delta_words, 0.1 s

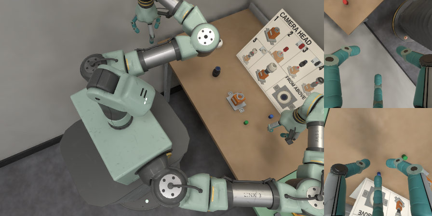R 492 831 259, 0 100 0, -54 0 84, 38, tips 0 -27 147, 23 14 147, -23 14 147. L -56 702 660, 0 100 1, 29 1 -96, 81, tips 0 49 146, 42 -24 146, -42 -24 146. Base. Camera 1781, 0 92 39, 100 0 0

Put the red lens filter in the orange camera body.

R away 1 tipaway 0 open 1t500500500i500500500m500500500 L away 1 open 1t500500500i500500500m500500500 B500497533
